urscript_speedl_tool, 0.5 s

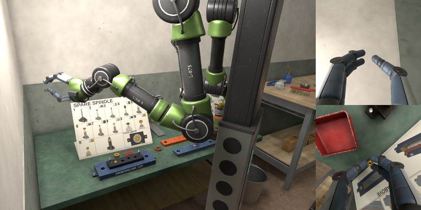R 505 637 1420, -3 100 -4, -97 -2 24, 6, tips 0 -11 145, 12 11 146, -12 12 146. L -385 252 790, -97 -5 24, -5 100 1, 15, tips 0 16 145, 12 -15 146, -12 -16 146. Base. Camera 1489, 2 37 93, 100 -4 0

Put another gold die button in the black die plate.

speedl(in_tool([0.094, 0.198, -0.080, -0.19, 0.18, -0.28]), a=5) # right
rq_move(249) # right
set_thumb([0.000, 0.000, 0.000]) # right
set_index([0.000, 0.000, 0.000]) # right
set_middle([0.000, 0.000, 0.000]) # right
speedl(in_tool([0.000, 0.000, 0.000, 0.00, 0.00, 0.00]), a=5) # left
rq_move(225) # left
set_thumb([0.000, 0.000, 0.000]) # left
set_index([0.000, 0.000, 0.000]) # left
set_middle([0.000, 0.000, 0.000]) # left
set_base([0.000, 0.000, 0.000])
